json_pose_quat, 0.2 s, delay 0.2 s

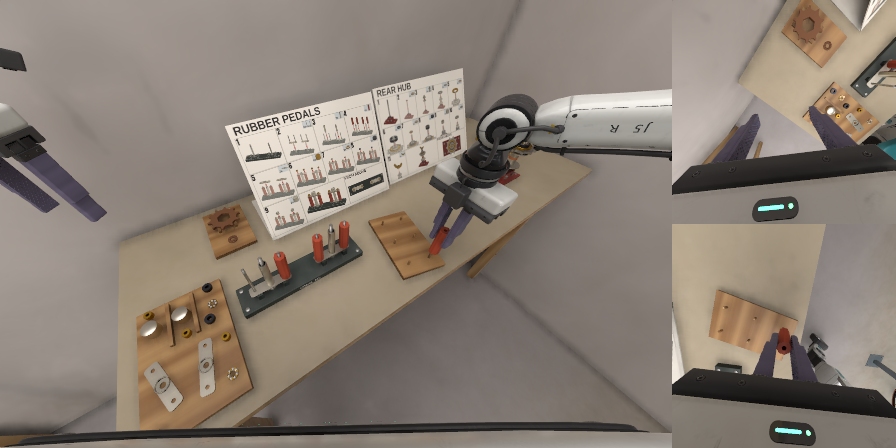R 459 -244 99, 0 0 -100, -85 -52 0, 22. L 434 453 228, 0 0 -100, -22 -97 0, 92. Base. Head -1 48. Camera 149 -1 497, 67 -1 -75, -2 -100 0
{"right": {"position": [0.459, -0.244, 0.099], "rotation": [0.001, -0.872, 0.490, -0.001], "gripper": 0.022}, "left": {"position": [0.434, 0.453, 0.228], "rotation": [0.002, -0.994, 0.113, -0.001], "gripper": 0.092}, "base": [0.000, 0.000, 0.000], "head": [-0.016, 0.842]}

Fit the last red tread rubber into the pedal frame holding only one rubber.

{"right": {"position": [0.423, -0.259, 0.189], "rotation": [0.000, -0.872, 0.490, 0.000], "gripper": 0.000}, "left": {"position": [0.433, 0.453, 0.228]}}
